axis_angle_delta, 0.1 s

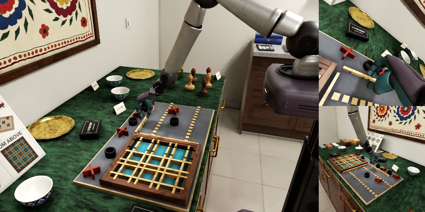R 640 -64 85, 0 0 -100, 99 -14 0, 13, tips 15 33 124, 24 61 126, 6 61 125, -10 40 66, -21 39 59. Base. Camera 256 861 643, 28 -84 -46, -95 -32 -1

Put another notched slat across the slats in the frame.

position: 1.7 -3.4 -1.0; rotation: 0.00 0.01 1.00 9.0; gripper: 1.4; thumb: 0.0 0.1 0.0; index: 0.0 0.0 0.0; middle: 0.0 0.0 0.1; ring: 0.0 0.0 0.0; little: 0.0 0.0 0.0
base: 0.0 0.0 0.0
